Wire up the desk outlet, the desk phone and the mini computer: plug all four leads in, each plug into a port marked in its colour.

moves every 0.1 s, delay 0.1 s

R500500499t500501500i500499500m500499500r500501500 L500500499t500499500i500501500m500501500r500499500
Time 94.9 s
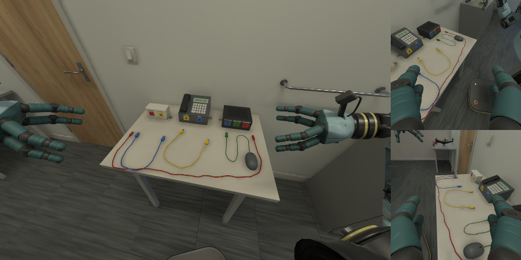C544 R562563319416538539539492592112t519434631i519566631m481566631r481434631e610599247 L425554304578557525532498405112t519566631i519434631m481434631r481566631e375566227 E489543

R500499499t500512500i500488500m500488500r500512500 L500499499t500488500i500512500m500512500r500488500
R500497499 L500497499i500512500m500512500r500488500
Rt500511500i500489500m500489500r500511500 Lt500489500i500511500m500511500r500489500
Rt500511499i500490499m500490499r500510499 Lt500489500i500511500m500511500r500489500
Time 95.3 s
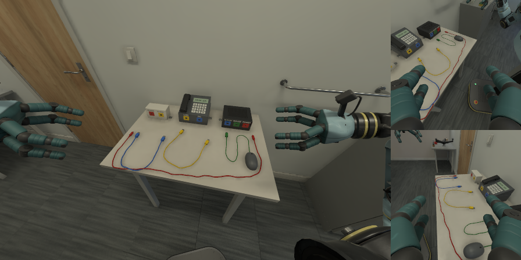C544 R562562319416538539539492592094t519445631i519556632m481556632r481444632e610599248 L425554304578557525532498405095t519555631i519444631m481444631r481556631e375566227 E489543

Rt500511500i500490500m500490500r500510500 Lt500489500i500511500m500511500r500489500
Rt500511500i500489500m500489500r500511500 Lt500489500i500511500m500511500r500489500
Rt500512500i500489500m500489500r500511500 Lt500489500i500511500m500511500r500489500
Rt500510500i500489500m500489500r500511500 Lt500490500i500511500m500511500r500489500
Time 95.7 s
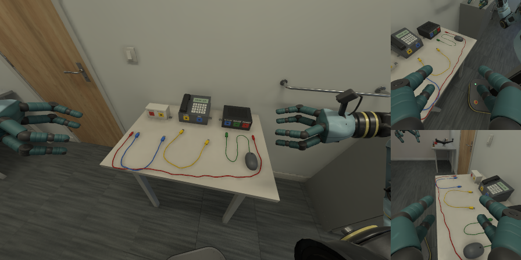C544 R562562319416538539539492592070t519458631i519544631m481544631r481456631e611599248 L425553304578557525532498405070t519542631i519456631m481456631r481544631e375566228 E489543

Rt500505500i500496500m500496500r500504500 Lt500496500i500504500m500504500r500496500
Rt500503500i500495500m500495500r500505500 Lt500496500i500505500m500505500r500495500
R501499498t500505499i500493499m500493499r500507499 L501499498t500494499i500508499m500508499r500492499
Rt500518496i500474494m500474494r500526494 Lt500480495i500529493m500529493r500471493
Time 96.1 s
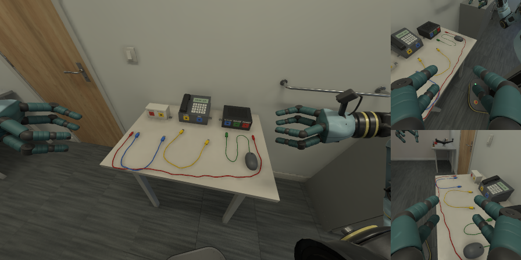C544 R562562319416538539539492592055t519466631i519537631m481537631r481463631e611599248 L425553304578557525532498405055t519535631i519464632m481464632r481536632e375566228 E489543

Rt500506499i500490499m500490499r500510499 Lt500493499i500511498m500511498r500489498
R500499498t500494501i500504501m500504501r500496501 L500499498t500506501i500494501m500494501r500506501
Rt500489502i500512502m500512502r500488502
hold
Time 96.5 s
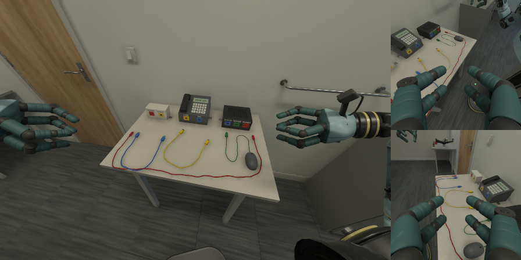C544 R562562319416538539539492592040t519471631i519527631m481527631r481473631e611599248 L425553304578557525532498405039t519529631i519474630m481474630r481526630e375566227 E489543

hold
B501500499
B506503495
B516507486
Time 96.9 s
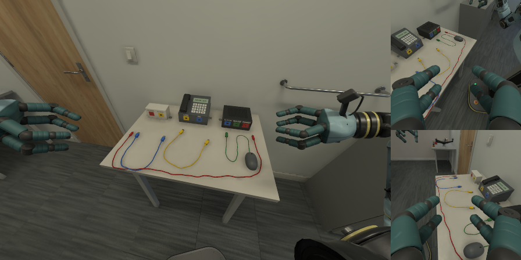C544 R562562319416538539539492592050t519466631i519533631m481533631r481467631e611599248 L425553304578557525532498405051t519533631i519467631m481467631r481533631e375566227 E489543

B528511476
B540515467
B549519461
B556521455
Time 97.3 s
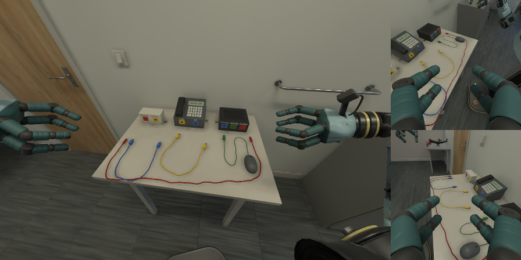C544 R562562319416537539539492592051t519466631i519533631m481533631r481467631e611599248 L425553304578557526532498405051t519533631i519466631m481466631r481534631e376566224 E489543

B560522450
B563523447
B563523447
B562522449
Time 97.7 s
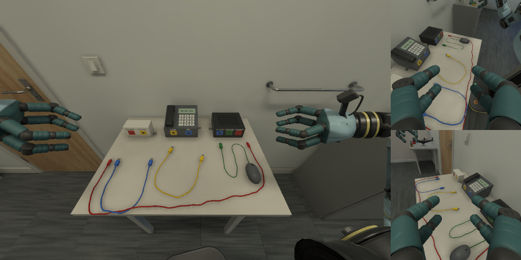C544 R562562319416538539539492592051t519466631i519533631m481533631r481467631e612599247 L425553304578557525532498405051t519533631i519466631m481466631r481534631e377566222 E489543

B557521453
B551519458
B542516465
B532512473
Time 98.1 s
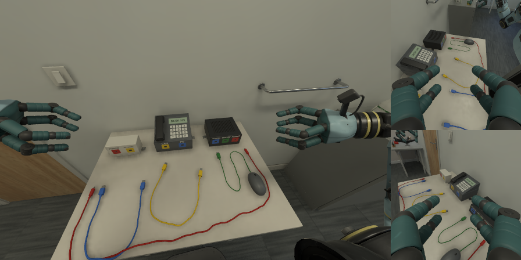C544 R563562319416538539539492592051t519466631i519533631m481533631r481467631e612599246 L425553303578557525532497405051t519533631i519466631m481466631r481534631e377565223 E489543

B521509482
B510504491
hold
hold
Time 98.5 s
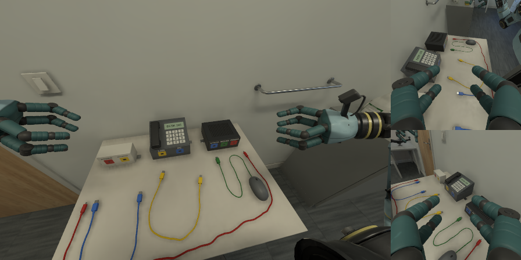C544 R563562318416538539539492592051t519466631i519533631m481533631r481467631e611599246 L425553303578557525532497405051t519533631i519466631m481466631r481534631e376565226 E489543

hold
hold
hold
hold
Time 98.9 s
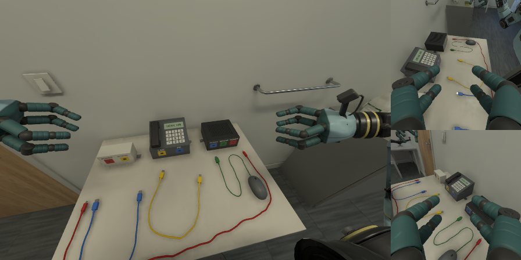C544 R562562319416538539539492592051t519466631i519533631m481533631r481467631e610599248 L425553304578557525532498405051t519533631i519466631m481466631r481534631e375566227 E489543

hold
hold
E505505
E520521
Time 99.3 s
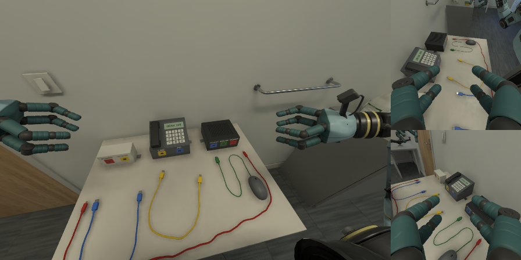C544 R562562319416538539539492592051t519466631i519533631m481533631r481467631e611599248 L425553304578557525532498405051t519533631i519466631m481466631r481534631e375566227 E489543

E535538
E540543
E530532
hold
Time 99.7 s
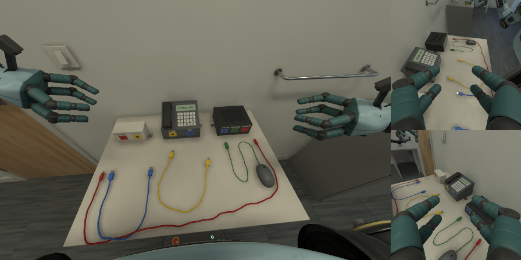C551 R573559312422538549550492586051t519466631i519533631m481533631r481467631e612596235 L435550314581557515520498402051t519533631i519466631m481466631r481534631e376563245 E496551

hold
hold
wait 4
R497497500500499502500
R491493501500498507500
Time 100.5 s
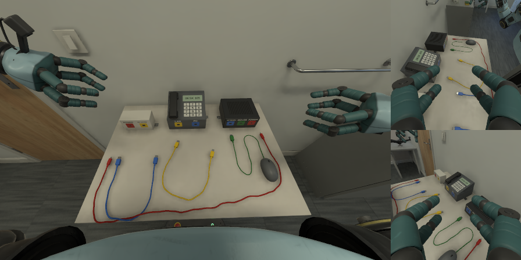C554 R576558310424538552554492584051t519466631i519533631m481533631r481467631e612595232 L438550317581557512516498401051t519533631i519466631m481466631r481534631e377562250 E498553

R482485502499497515500e498502503
R473477503498495524500e497504503
R466466502496493533500e496505505
R463457502492491543500e494508507
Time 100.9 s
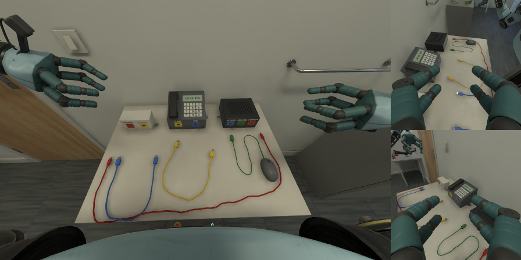C554 R572554311418528550552500586051t519466631i519533631m481533631r481467631e612596233 L438550317581557512516498401051t519533631i519466631m481466631r481534631e377562250 E498553

R464447502487489552500e492509509
R469440504480486561500e491511510
R479436508472483568500e489512512
R492438516462479574500e487513513
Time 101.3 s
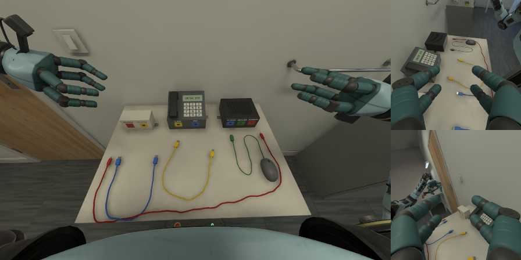C554 R560538312409488539533534588051t519466631i519533631m481533631r481467631e610598235 L438550317581557512516498401051t519533631i519466631m481466631r481534631e377562250 E498553

R504448529452475578500e485513514
R511467545442470581500e484514515
R510494562433466581500e483514515
R500528577424465577500
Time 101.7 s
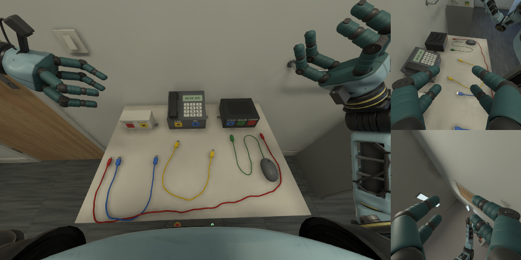C554 R559519319432437537465572560051t519466631i519533631m481533631r481467631e607601240 L438550317581557512516498401051t519533631i519466631m481466631r481534631e377562250 E498553

R481566585418469568500
R461603583414477551500e493504518
R447635569412485530500e500497520
R440658545412489510500e507490522
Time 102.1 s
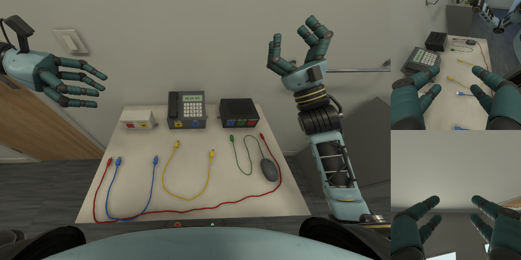C554 R556533346464444575408536483051t519466631i519533631m481533631r481467631e602605245 L438550317581557512516498401051t519533631i519466631m481466631r481534631e377562250 E498553

R440666516412489498500e510484529
R444653491415489494500e509479541
R454624474420492494500e507474552
R468592465427497493500e503469558
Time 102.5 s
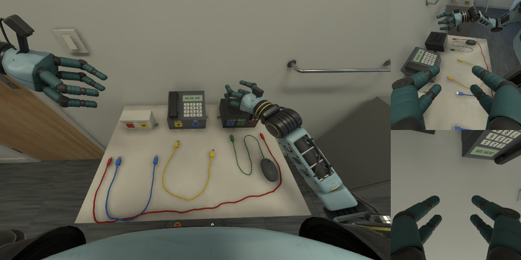C554 R537585357456523587411495455051t519466631i519533631m481533631r481467631e603602253 L438550317581557512516498401051t519533631i519466631m481466631r481534631e377562250 E498553

R486566460435502489500e501466556
R502548458443506485500e499464550
R516533458450509481500e499464543
R525521461457510479500e498465537
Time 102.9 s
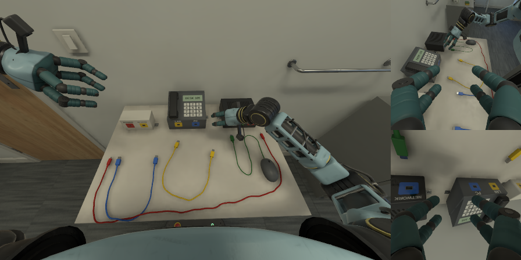C554 R529612345460579547409474468051t519466631i519533631m481533631r481467631e604592269 L438550317581557512516498401051t519533631i519466631m481466631r481534631e377562250 E498553

R531511465463511478500e498468531
R532503471470510479500e498471525
R530498476476509481500e498475520
R525495482482507485500e498480515
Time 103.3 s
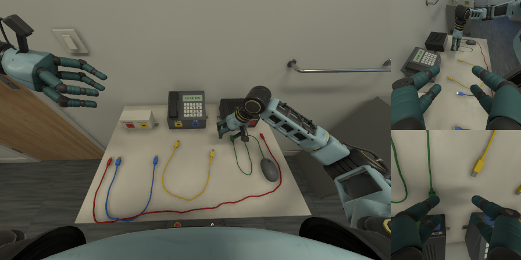C554 R538618333484598512402486488051t519466631i519533631m481533631r481467631e604582279 L438550317581557512516498401051t519533631i519466631m481466631r481534631e377562250 E498553

R519495487487506489500e498486510
R512496492492504493500
hold
hold
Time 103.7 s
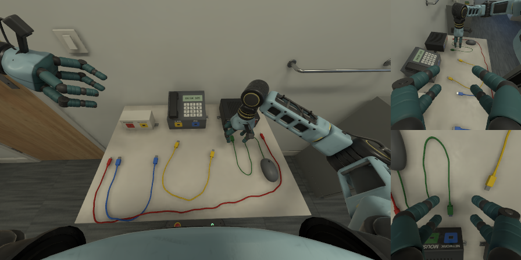C554 R545617328499600496400498497051t519466631i519533631m481533631r481467631e604577283 L438550317581557512516498401051t519533631i519466631m481466631r481534631e377562250 E498553

hold
hold
R504506506500499500500t500505500i500495500m500495500r500505500
R507514513
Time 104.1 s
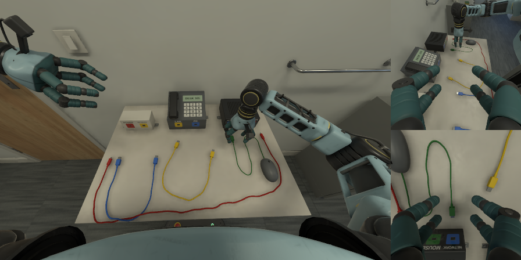C554 R545617328500600494400500497050t519466631i519533631m481533631r481467631e604577283 L438550317581557512516498401051t519533631i519466631m481466631r481534631e377562250 E498553

R510527520500497500500t500505500i500495500m500495500r500505500
R511537522499497500500t500505500i500495500m500495500r500505500
R509542517499497500500t500505500i500495500m500495500r500505500
R505541510500498500500t500505499i500492499m500492499r500508499
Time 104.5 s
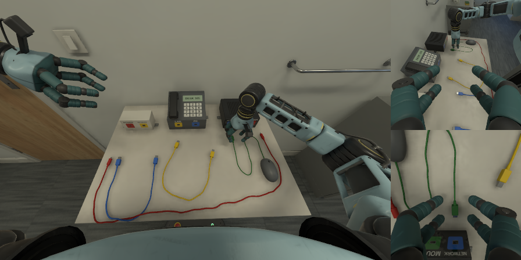C554 R548626334500600493400500495038t519473631i519527631m481527631r481473631e602578284 L438550317581557512516498401051t519533631i519466631m481466631r481534631e377562250 E498553

R503532503t500518494i500472490m500472490r500528490
R501521500t500508498i500489497m500489497r500511497
R501511499t500496502i500506502m500506502r500494502
hold
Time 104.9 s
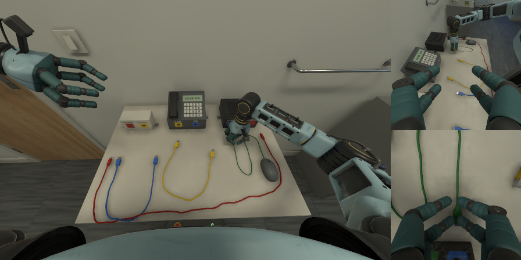C554 R549636336500600493400500493009t519485628i519510627m481510627r481490627e601581283 L438550317581557512516498401051t519533631i519466631m481466631r481534631e377562249 E498553

Rt500493502m500515504
Ri500505501m500510503r500495501
Rm500507502
Rm500504501
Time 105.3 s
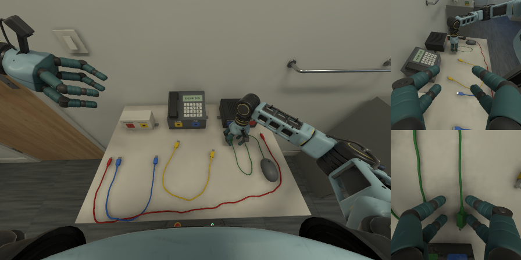C554 R549637336500600493400500493031t519476631i519523631m481526631r481477631e601582283 L438550317581557512516498401051t519533631i519466631m481466631r481534631e377562250 E498553

Rm500501500
Rm500497499
hold
R501499499
hold
Rm500499500
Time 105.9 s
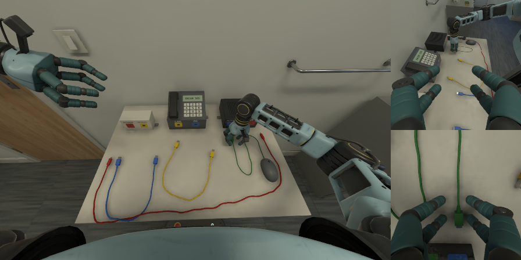C554 R549637336500600493400500493031t519476631i519524631m481525631r481476631e601582283 L438550317581557512516498401051t519533631i519466631m481466631r481534631e377562249 E498553

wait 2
R499500499500499500500
R498502498
R496503498500498500500
R497505498500498500500
R498505498
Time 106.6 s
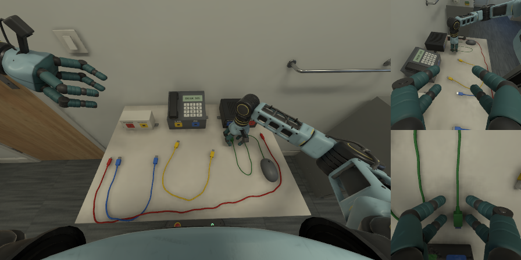C554 R548637335500600493400500492031t519476631i519524631m481524631r481476631e601582283 L438550317581557512516498401051t519533631i519466631m481466631r481534631e377562249 E498553

R500506499
R501506499
R501500499
hold
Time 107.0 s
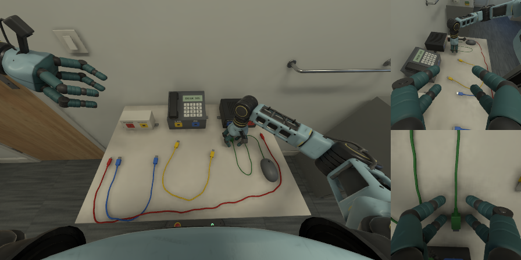C554 R548639335501600493400500491031t519476631i519524631m481524631r481476631e600583283 L438550317581557512516498401051t519533631i519466631m481466631r481534631e377562250 E498553

hold
hold
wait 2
Rt500501500i500499500m500499500r500501500
Rt500505500i500495500m500495500r500505500
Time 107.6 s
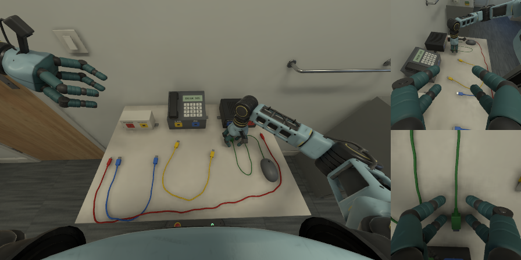C554 R548639335501600493400500491031t519476631i519524631m481524631r481476631e600583283 L438550317581557512516498401051t519533631i519466631m481466631r481534631e377562250 E498553

hold
Rt500505500i500495500m500495500r500505500
Rt500505500i500495500m500495500r500505500
Rt500505500i500495500m500495500r500505500
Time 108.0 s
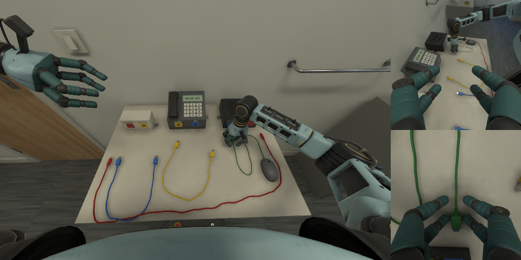C554 R548639335501600493400500491021t519482631i519519631m481520631r481481631e600583283 L438550317581557512516498401051t519533631i519466631m481466631r481534631e377562250 E498553

Rt500505500i500495500m500495500r500505500
Rt500505500i500495500m500495500r500505500
Rt500505500i500495500m500495500r500505500
Rt500505500i500495500m500500499r500499500
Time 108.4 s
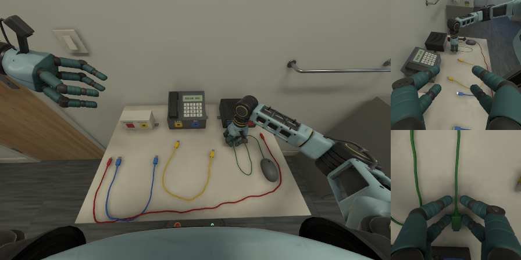C554 R548638335501600493400500491009t519488631i519513631m481516631r481485631e600583283 L438550317581557512516498401051t519533631i519466631m481466631r481534631e377562250 E498553

R501500499t500505500i500495500m500500499r500499500
Rt500505500i500495500
Rt500504500i500495500
Rt500505497i500491496m500490497r500510496
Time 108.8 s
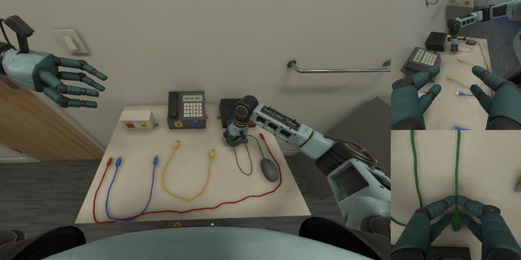C554 R548639335501600493400500491000t519494631i519508631m481517631r481485631e600583283 L438550317581557512516498401051t519533631i519466631m481466631r481534631e377562250 E498553

Rt500520488i500471481m500468484r500532483
Rt500532475i500456458m500453463r500547461
Rt500536467i500453444m500449448r500551447
Rt500535469i500453445m500450449
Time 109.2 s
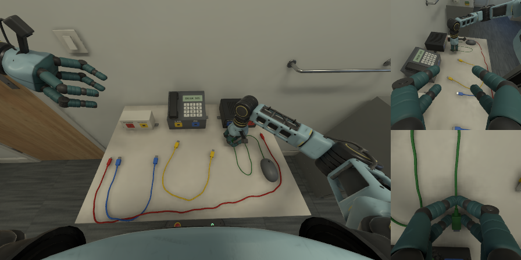C554 R548639335501600493400500491000t519497629i519506630m481514630r481488630e600583283 L438550317581557512516498401051t519533631i519466631m481466631r481534631e377562250 E498553

hold
Rt500533471
Rr500549448
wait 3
Rt500512492i500468475
Rt500484503i500504499
Ri500513501
hold
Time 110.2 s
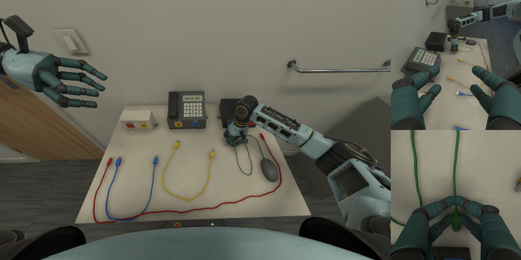C554 R548639335501600493400500491000t519490630i519505629m481514630r481488630e600583283 L438550317581557512516498401051t519533631i519466631m481466631r481534631e377562250 E498553

hold
hold
hold
hold
hold
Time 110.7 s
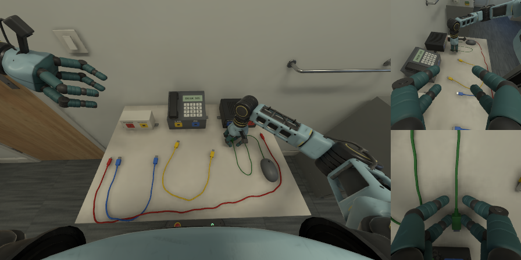C554 R548639335501600493400500491020t519482631i519518631m481514630r481488630e600583283 L438550317581557512516498401051t519533631i519466631m481466631r481534631e377562250 E498553

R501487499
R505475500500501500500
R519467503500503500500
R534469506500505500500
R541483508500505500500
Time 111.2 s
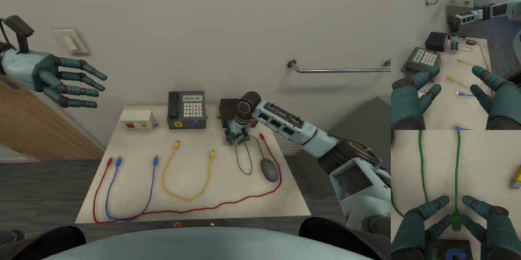C554 R549633335501600493400500492020t519482631i519518631m481514630r481488630e602581283 L438550317581557512516498401051t519533631i519466631m481466631r481534631e377562249 E498553

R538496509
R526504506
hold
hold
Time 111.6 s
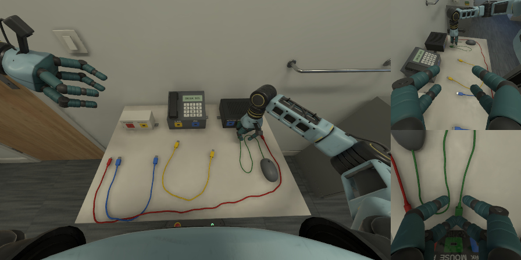C554 R561629338500600493400500496020t519482631i519518631m481505627r481497627e606577280 L438550317581557512516498401051t519533631i519466631m481466631r481534631e377562250 E498553

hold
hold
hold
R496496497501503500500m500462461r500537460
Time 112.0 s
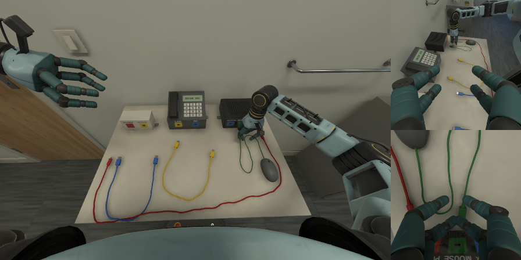C554 R562630339500600493400500496020t519482631i519518631m481505627r481497627e607577280 L438550317581557512516498401051t519533631i519466631m481466631r481534631e377562250 E498553

R492494495501506500500t500488500i500512500m500491493r500510492
R488492494501509500500m500527504r500471504
R488494494501509500500m500527504
R491496495501507500500
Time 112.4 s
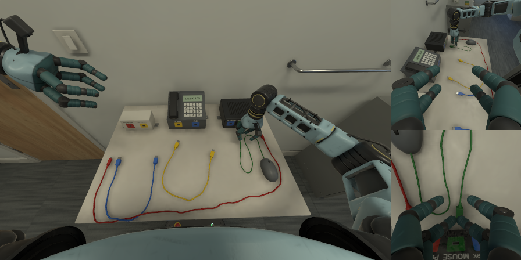C554 R560628337500600494400500503040t519472632i519528632m481514629r481487628e607578280 L438550317581557512516498401051t519533631i519466631m481466631r481534631e377562250 E498553

R495498497m500511501
Rr500496500
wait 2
Rm500499500
hold
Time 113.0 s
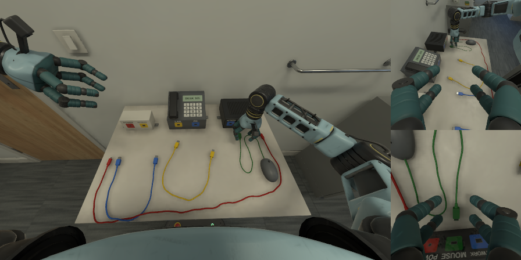C554 R558627337500600495400500508044t519470631i519530631m481531631r481469631e606578280 L438550317581557512516498401051t519533631i519466631m481466631r481534631e377562250 E498553

R500504501t500506500i500494500m500496500r500504501
R501511505499500500500m500495500
R501520507499501500500t500506500m500495500r500505500
R501527506498501500500t500506500i500494500m500495500r500505500
R500527503t500506500i500494500m500495500r500506500
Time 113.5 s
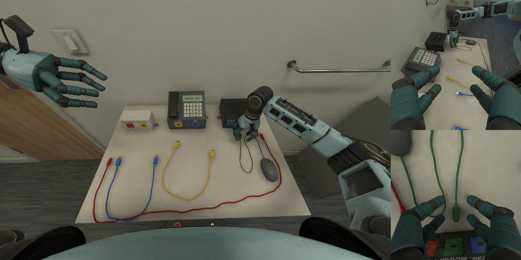C554 R558631339500600494400500508033t519476631i519525631m481527631r481473631e605579281 L438550317581557512516498401051t519533631i519466631m481466631r481534631e377562250 E498553

R500521501t500506500i500494500m500495500r500505500
R500512500t500506500i500494500m500495500r500505500
R501506499t500506500i500494500m500495500r500506500
Rt500506500i500494500m500495500r500505500
